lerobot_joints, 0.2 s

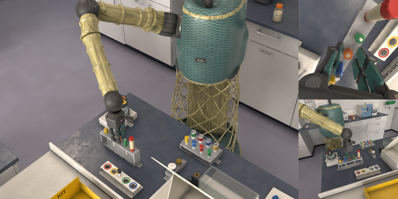R joints 129 37 34 101 -61 -59 -39, 763 -272 120, 0 0 -100, 98 -20 0, 33. Torso joints 649. Base. Camera 1975 354 1556, -70 -26 -67, -31 95 -5
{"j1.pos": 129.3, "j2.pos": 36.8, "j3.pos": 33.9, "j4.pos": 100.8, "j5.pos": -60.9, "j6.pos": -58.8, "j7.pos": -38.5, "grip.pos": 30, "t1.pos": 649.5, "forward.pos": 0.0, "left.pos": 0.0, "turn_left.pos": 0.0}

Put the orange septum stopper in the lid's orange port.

{"j1.pos": 129.2, "j2.pos": 36.8, "j3.pos": 33.9, "j4.pos": 100.7, "j5.pos": -60.9, "j6.pos": -58.8, "j7.pos": -38.6, "grip.pos": 2, "t1.pos": 649.5, "forward.pos": 0.1, "left.pos": 0.0, "turn_left.pos": 0.0}
